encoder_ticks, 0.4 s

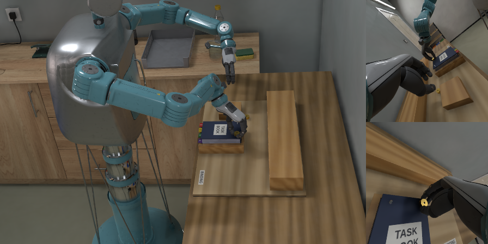R joints 73 8 -96 82 37 -92 113, 508 -41 932, 0 1 -100, 83 -55 -1, 13, tips 12 31 124, 24 60 125, 6 59 125. L joints 61 59 -72 85 132 -53 -79, 475 235 1002, 7 -33 -94, -19 92 -34, 21, tips 15 -29 124, 24 -65 126, 6 -65 125. Torso joints 401. Base. Camera 599 -1634 2138, -15 80 -58, 99 11 -10
2881,2141,950,2982,2465,1000,3339,13,12,31,124,24,60,125,6,59,125,2745,2721,1228,3010,3550,1439,1145,21,15,-29,124,24,-65,126,6,-65,125,401,0,0,2048

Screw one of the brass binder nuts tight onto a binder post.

2843,1933,1078,2586,2527,816,3602,0,20,47,119,23,54,123,5,54,122,2747,2722,1228,3011,3549,1439,1147,21,15,-28,124,23,-65,126,6,-64,125,400,0,0,2048
